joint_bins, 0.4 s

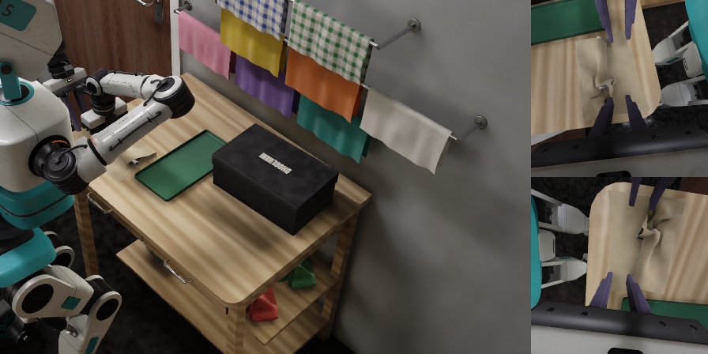R joints 115 16 -108 121 106 -69 8, 308 -26 64, 0 0 -100, 100 -1 0, 32. L joints 37 49 -31 133 84 -98 -25, 331 139 55, 0 -41 -91, -100 1 -1, 28. Torso joints 281. Base. Camera -542 -1353 1480, 55 46 -70, 69 -72 7

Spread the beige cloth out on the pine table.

128 128 128 128 128 128 128 64 189 100 66 130 122 95 183 62 127 128 128 128
